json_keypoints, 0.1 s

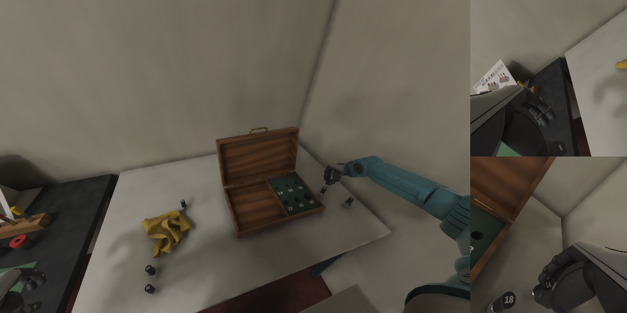R 469 -611 865, 0 0 -100, 94 -34 0, 11, tips 15 33 124, 24 59 125, 7 60 125. L 345 407 945, 8 4 -100, -92 -37 -9, 36, tips 15 -22 124, 24 -72 125, 6 -72 125. Base. Camera 128 -26 1440, 73 -23 -64, -31 -95 0
{"right": {"points": [469.1, -610.8, 984.7, 454.3, -605.9, 864.7, 483.6, -616.4, 864.8], "thumb": [15.5, 33.1, 124.1], "index": [23.7, 58.9, 125.2], "middle": [6.6, 59.7, 125.4]}, "left": {"points": [335.9, 402.3, 1064.6, 319.8, 396.5, 942.6, 371.1, 417.1, 947.5], "thumb": [15.3, -21.5, 124.3], "index": [23.8, -72.2, 125.4], "middle": [5.9, -71.9, 125.3]}, "base": [0.0, 0.0, 0.000]}

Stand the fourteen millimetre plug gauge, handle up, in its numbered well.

{"right": {"points": [469.7, -605.8, 1024.7, 460.1, -602.7, 904.8, 479.0, -609.5, 904.7], "thumb": [15.6, 39.3, 122.5], "index": [23.2, 55.8, 124.3], "middle": [6.5, 56.0, 124.0]}, "left": {"points": [335.6, 402.4, 1064.8, 319.4, 396.5, 942.8, 371.1, 417.3, 947.8], "thumb": [15.4, -21.4, 124.3], "index": [23.8, -72.6, 125.4], "middle": [5.9, -72.1, 125.3]}, "base": [-0.1, 0.0, 0.000]}
